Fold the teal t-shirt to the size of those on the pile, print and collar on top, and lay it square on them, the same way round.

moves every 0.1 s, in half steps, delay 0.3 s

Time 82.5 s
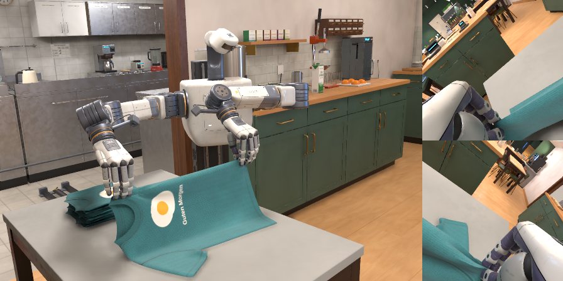C514 R444590478509599487557485419001t516531624i521546624m505546625r488547622l472549609e411560582 L521590531509599487443515581000t516468623i521453624m504457623r488454622l472451609e574552600

R504498498 L504498498
hold
hold
hold
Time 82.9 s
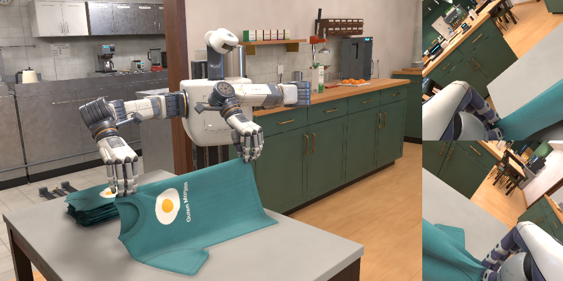C514 R447588477510599486557483419001t516531624i521547624m505546625r488547622l472549609e414559580 L523588530510599486443517581000t516468623i521453624m504457623r488454622l472451609e575551601

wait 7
R498504502498500500500 L500508500498500500500
R498510502496500498500 L498516502496500498500
R496516504494500496500 L498524502e502502500
R498516504494500496500 L496524504496500498500e498506498
R496518508494500496500 L496526504494500496500e498510498
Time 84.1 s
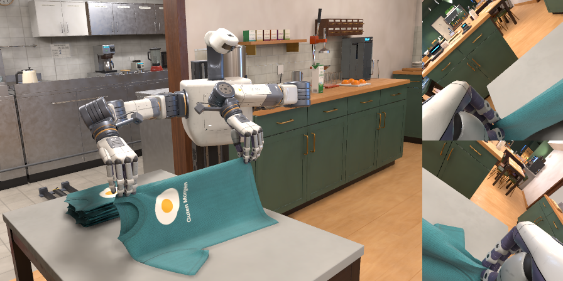C514 R447588477510599486557483419001t516531624i521547624m505546625r488547622l472549609e414559581 L523588530510599486443517581000t516468623i521453624m504457623r488454622l472451609e575551601

R496520508494500496500 L496528508494500496500e498512498
R493520510492500496500 L494530508494500496500
R491522510492500496500 L491530510494500498500
R489522511492500496500 L491532510494500496500
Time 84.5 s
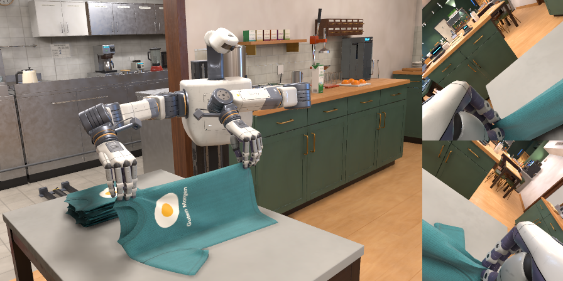C514 R446592477512598483556479420001t516531624i521547624m505546625r488547622l472549609e410562583 L523593530512598483444521580000t516468623i521453624m504457623r488454622l472451609e575553601

R489524511494500496500 L491530512
R489524515494500494500 L491530514496500496500
R487524519494500494500 L489530515494500496500
R483522521492500494500e464512528 L485530519492500496500
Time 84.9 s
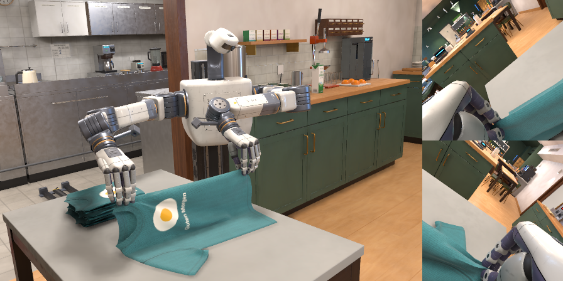C514 R445596479515596478556473421001t516531624i521547625m505546625r488547622l472549609e404566586 L521598532514597479444525579000t516468623i521453624m504457623r488454622l472451609e575555600

R482524525492498496500e464510532 L483530521494498496500e486528497
R482524527492498496500 L482530525494498496500
R480526527494500496500t505540480 L481530525e488536497
R481524525496500496500 L480528527496500498500
